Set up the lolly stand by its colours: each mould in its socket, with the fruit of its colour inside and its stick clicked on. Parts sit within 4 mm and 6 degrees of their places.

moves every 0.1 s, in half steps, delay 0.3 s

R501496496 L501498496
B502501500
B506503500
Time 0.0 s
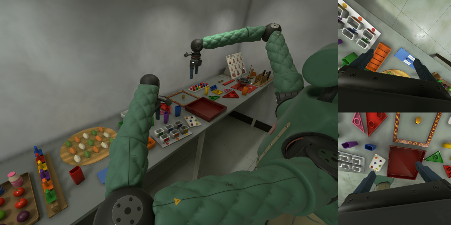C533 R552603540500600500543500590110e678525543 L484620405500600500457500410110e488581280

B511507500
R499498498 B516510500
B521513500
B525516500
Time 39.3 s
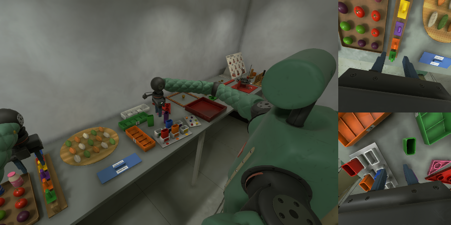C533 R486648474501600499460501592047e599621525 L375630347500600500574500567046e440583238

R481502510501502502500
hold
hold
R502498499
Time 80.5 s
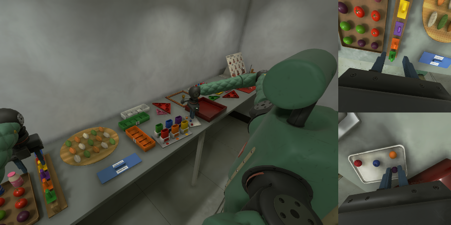C533 R551675505500600500467500594017e675595517 L375630347500600500574500567046e440584239

R477410468502500500509
R457408447500500500500
R439426428
R425446415e382550538
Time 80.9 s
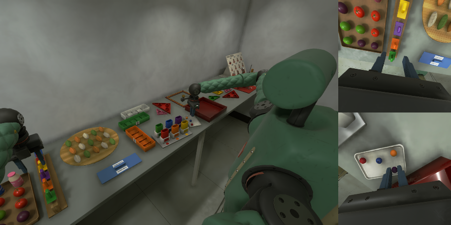C533 R550665504500600500467500594016e674595518 L375630347500600500574500567046e440584239

R417460407
R422476410
R436494422
R455508444
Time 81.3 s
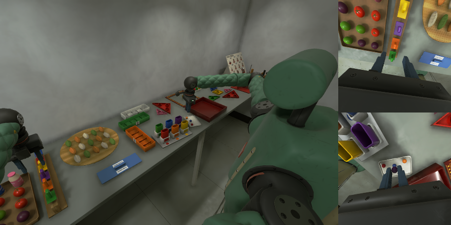C533 R536650488500600500467500594017e653604525 L375630347500600500574500567046e440583239

R480520471
R498518491
R502508499
hold
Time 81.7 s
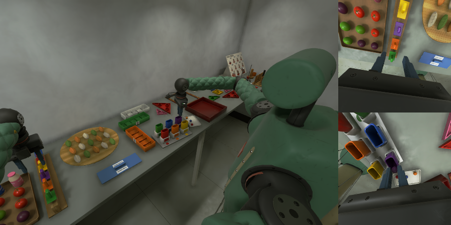C533 R523651474500600500467500594017e637611527 L375630348500600500574500567046e440583239

hold
hold
R500496498500500500510
R500496498500500500509
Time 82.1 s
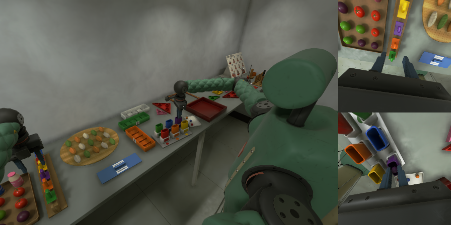C533 R523653474500600500467500594017e637612527 L375630347500600500574500567046e440583238

hold
hold
R508492502
R517480508
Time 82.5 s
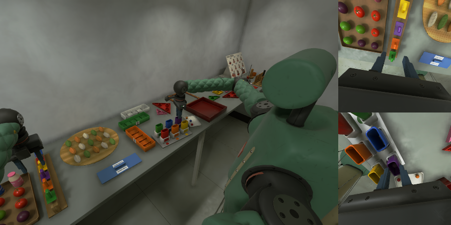C533 R523653474500600500467500594026e637612527 L375630347500600500574500567046e440583238

R535480525
R558496542
R573516556
R578530561
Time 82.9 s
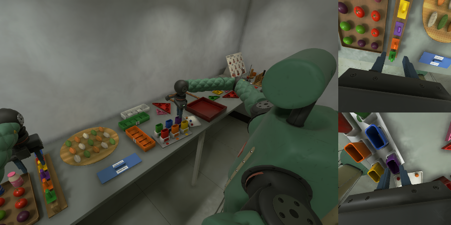C533 R525650476500600500467500594026e642609527 L375630347500600500574500567046e440583238

R569544555
R556558544
R538562529
R520548513
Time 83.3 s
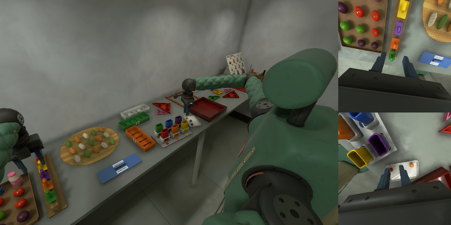C533 R541655488500600500467500594026e665600521 L375630347500600500574500567046e440583238

R507530504
R502510499
hold
hold
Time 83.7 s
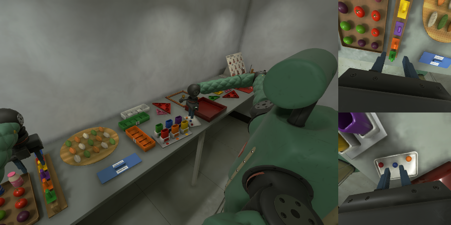C533 R548668493500600500467500594026e671598519 L375630347500600500574500567046e440583239

hold
R500510498
R500526498
R500528498
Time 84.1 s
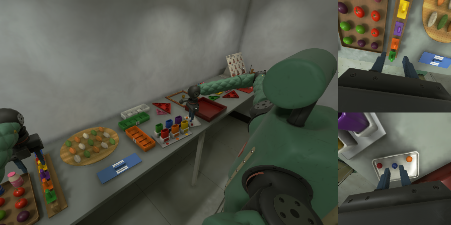C533 R548669493500600500467500594026e671598519 L375630348500600500574500567046e440583239

R502520499
R503508497
R501500496
hold
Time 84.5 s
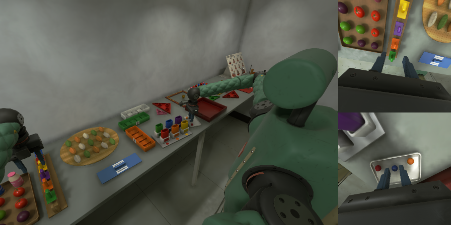C533 R548673494500600500467500594026e670599519 L375630347500600500574500567046e440583239

hold
R500496498500500500497
R500496498500500500496
hold
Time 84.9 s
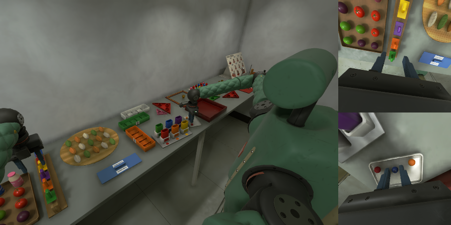C533 R548675493500600500467500594026e670599519 L375630347500600500574500567046e440583239

hold
R502498499502500500497
hold
R500496498500500500497
hold
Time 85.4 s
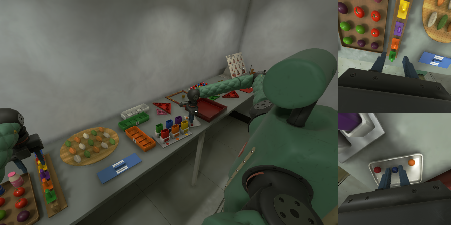C533 R548675493500600500467500594019e670599519 L375630347500600500574500567046e440583239

R500492498
R501472496
R497448493
R483420484
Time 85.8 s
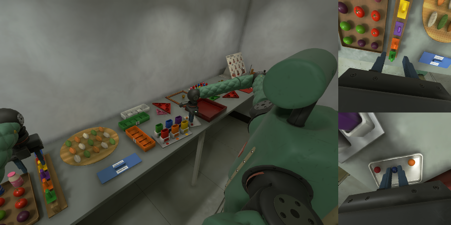C533 R548675493500600500467500594017e670599519 L375630347500600500574500567046e440583239

R464404471
R441412453
R426432440e384546533
R413450433e361546532
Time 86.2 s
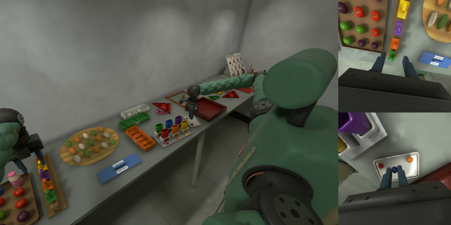C533 R545662491500600500467500594017e666600521 L375630347500600500574500567046e440583238

R407462425
R405476423
R407484423
R422504437
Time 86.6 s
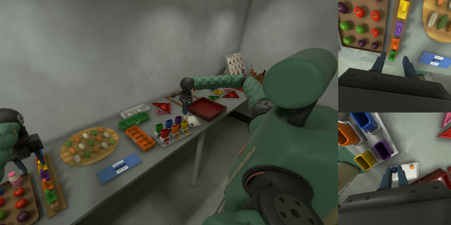C533 R528649479500600500467500594017e640609527 L375630348500600500574500567046e440584239

R441520452
R469526472
R492526490
R502516499
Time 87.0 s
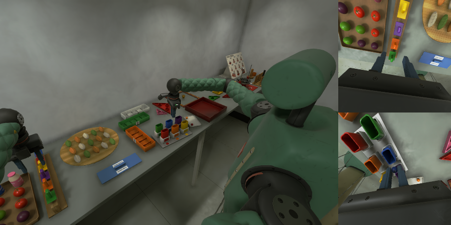C533 R509648465501600500467500594017e614617527 L375630347500600500574500567046e440584239

hold
hold
hold
R500498498500500500505
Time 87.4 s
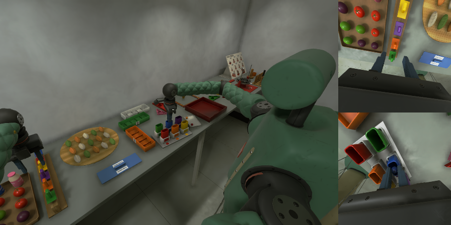C533 R507653462500600500467500594017e612619527 L375630347500600500574500567046e440583238

hold
hold
hold
R507486506
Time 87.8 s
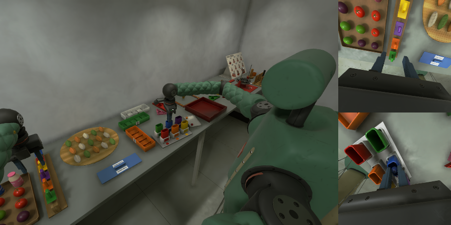C533 R506653462500600500467500594017e612619527 L375630347500600500574500567046e440584238

R519470517
R538468540
R560482569500502500500e587470504
R574498587e611466499
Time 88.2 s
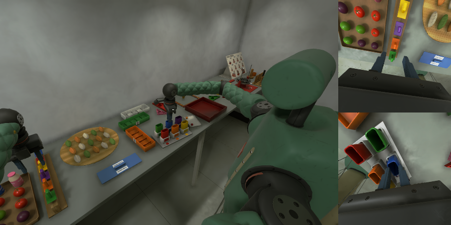C533 R507651463500600500467500594022e615618527 L375630347500600500574500567046e440584238

R581510593500502500500e621466493
R579522592500502500500e618466488
R574530589500504500500
R571544584
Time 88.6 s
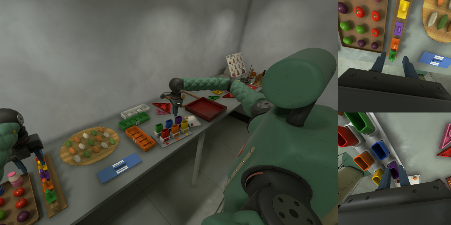C533 R521649479500600500468500595022e640610527 L375630347500600500574500567046e440583238

R561558572502502500500
R547564552502502500500
R526558529
R508536508
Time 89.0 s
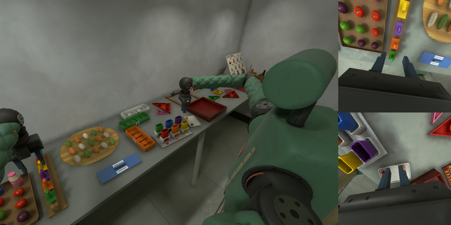C533 R535656496500600500470500595022e658603523 L375630347500600500574500567046e440584238

R502514500
hold
hold
hold
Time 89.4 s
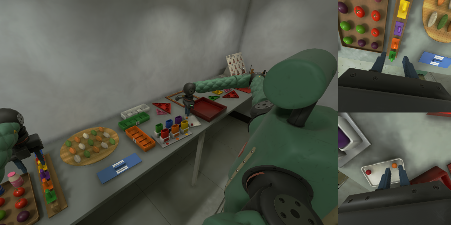C533 R541668503500600500471500596022e666601521 L375630347500600500574500567046e440584239

hold
hold
hold
R499496496
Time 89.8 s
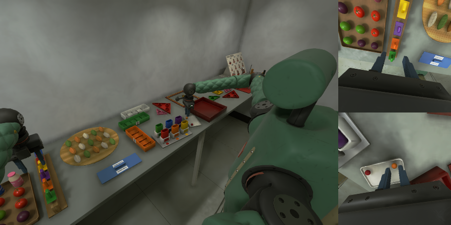C533 R541668503500600500471500596022e666601521 L375630347500600500574500567046e440584239

hold
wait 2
R502512499
R502526499
R502528499
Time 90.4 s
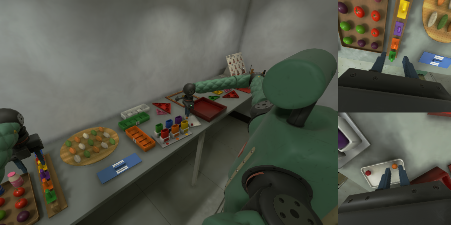C533 R541668503500600500471500596022e666601521 L375630347500600500574500567046e440584239

R502520499
R501510496
hold
hold
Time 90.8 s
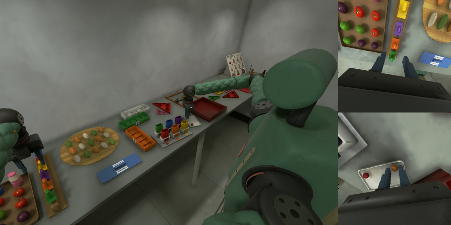C533 R541674503500600500471500596022e666602521 L375630347500600500574500567046e440584239

hold
R502496499500500500497
R502496499500500500496
hold
R500498498500500500497
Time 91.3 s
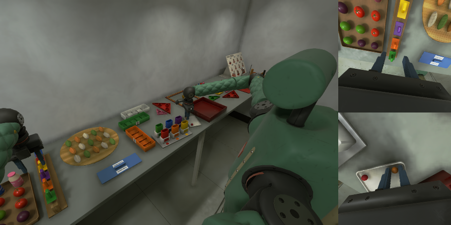C533 R541675503500600500471500596022e666602521 L375630347500600500574500567046e440584239

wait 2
R500486498500500500496
R499464496500500500509
R495438487
R488416471
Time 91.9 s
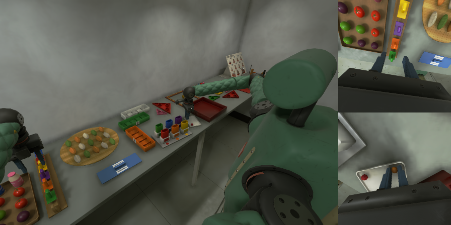C533 R541675503500600500471500596017e666602521 L375630347500600500574500567046e440584239

R477412448
R466420426
R459440410e415526523
R457456402e400530522
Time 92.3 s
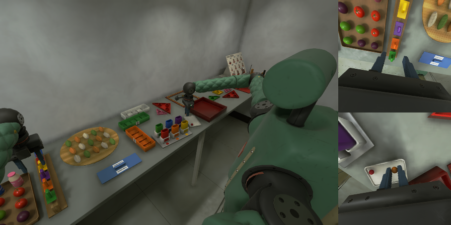C533 R539661499500600500471500596017e663602522 L375630347500600500574500567046e440584238

R456466397
R455476393
R455482395
R453488391
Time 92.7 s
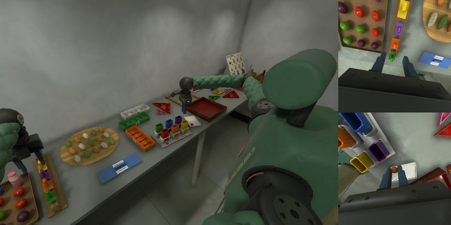C533 R530649480500600500471500596017e644608526 L375630347500600500574500567046e440584239

R459502404
R467516422
R480524452
R495526478
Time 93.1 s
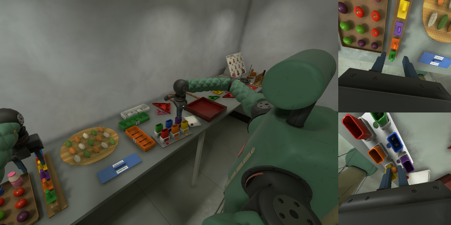C533 R520646457500600500471500596017e618616528 L375630347500600500574500567046e440584239

R501520494
R502508500
hold
hold
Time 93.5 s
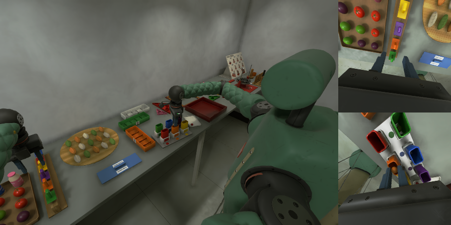C533 R516652449500600500471500596017e612620527 L375630347500600500574500567046e440584238

hold
hold
R504498501
hold
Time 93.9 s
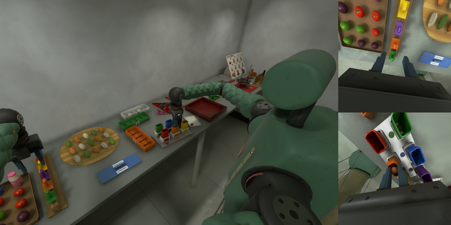C533 R516653449500600500471500596017e612620527 L375630347500600500574500567046e440584238

hold
hold
R502498499500500500510
R502496499500500500509
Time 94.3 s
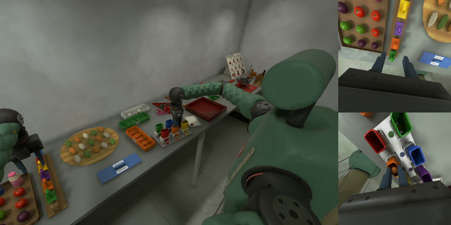C533 R516653449500600500471500596017e612620527 L375630347500600500574500567046e440584238

hold
hold
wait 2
R505486503
R512466511
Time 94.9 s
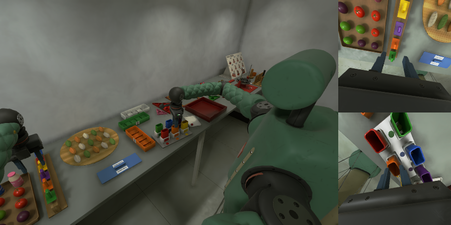C533 R516653449500600500471500596026e612620527 L375630347500600500574500567046e440584238

R530460530
R557472554e587464506
R577490573e623458500
R584506581
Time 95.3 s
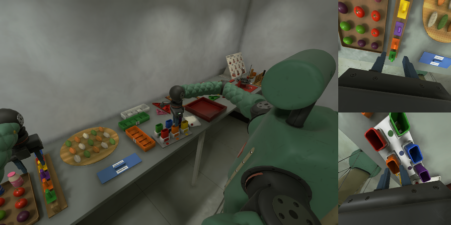C533 R518648451500600500471500596026e617617528 L375630347500600500574500567046e440584238

R584524581
R578538578
R570554570
R555570554
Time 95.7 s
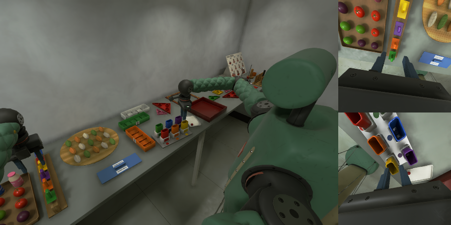C533 R534648467500600500471500596026e648607526 L375630347500600500574500567046e440583238

R537572535
R519560517
R507536504
R502514499
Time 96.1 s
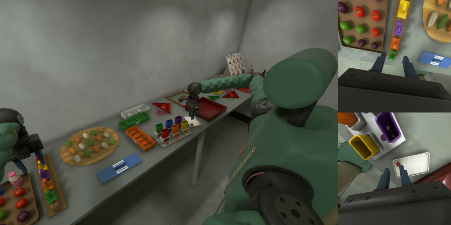C533 R548661481500600500471500596026e668599520 L375630347500600500574500567046e440583239

hold
hold
hold
hold
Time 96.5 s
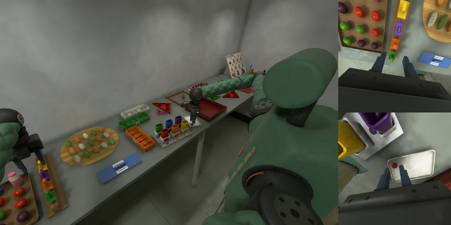C533 R549669482500600500471500596026e669599520 L375630348500600500574500567046e440583239

hold
R500496498
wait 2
R501510496
R501522496
R500526498
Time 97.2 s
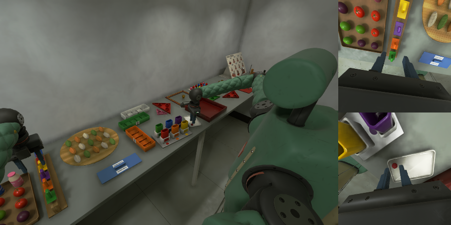C533 R549669482500600500471500596026e669599520 L375630347500600500574500567046e440583239

R500520500
R500508498
hold
hold
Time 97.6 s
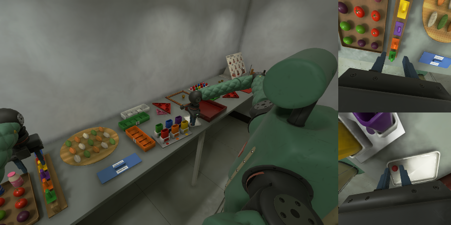C533 R549674482500600500471500596026e668600520 L375630347500600500574500567046e440583239

R502498499500500502497
R502498499500500502496
hold
R500496498502500500497
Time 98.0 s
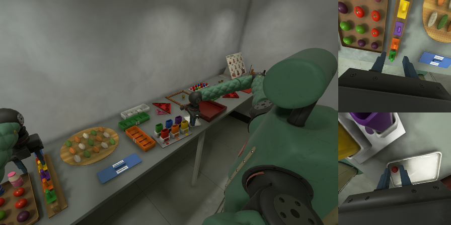C533 R549674482500600500471500596026e668600520 L375630347500600500574500567046e440583239

hold
R500496498500500500497
hold
hold
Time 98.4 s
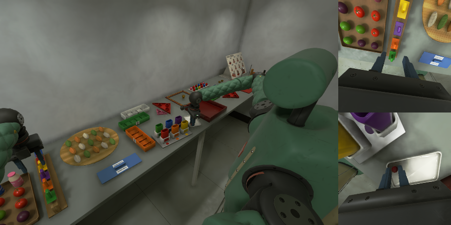C533 R549674482499600500471500596019e669600520 L375630347500600500574500567046e440583239

R501484496
R499460496
R489432487
R473408473
